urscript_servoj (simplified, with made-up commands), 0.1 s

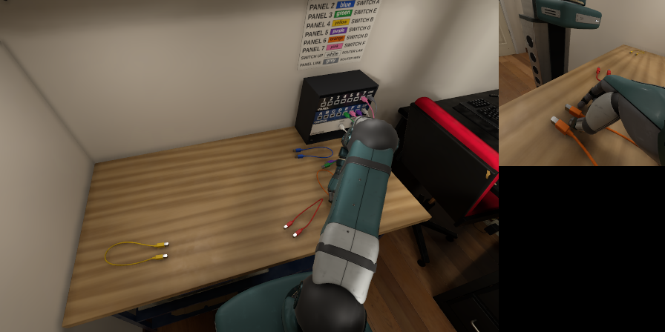R joints 38 63 73 91 -136, 378 -296 815, -48 -15 -86, -30 95 0, 14, tips 15 27 124, 15 68 126, 7 44 74. Torso joints 613. Base. Head -15 49. Camera 16 153 1562, 64 -17 -75, -26 -97 0
servoj([0.6706, 1.1029, 1.2703, 1.5819, -2.3672])
rq_move(218)
set_thumb([0.015, 0.027, 0.124])
set_index([0.015, 0.068, 0.126])
set_middle([0.007, 0.044, 0.074])
set_torso([0.613])
set_base([0.000, 0.000, 0.0000])
set_head([-0.2585, 0.8504])

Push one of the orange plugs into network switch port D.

servoj([0.6696, 1.1026, 1.2710, 1.5801, -2.3671])
rq_move(223)
set_thumb([0.015, 0.029, 0.124])
set_index([0.015, 0.064, 0.126])
set_middle([0.007, 0.044, 0.075])
set_base([0.000, 0.000, 0.0003])
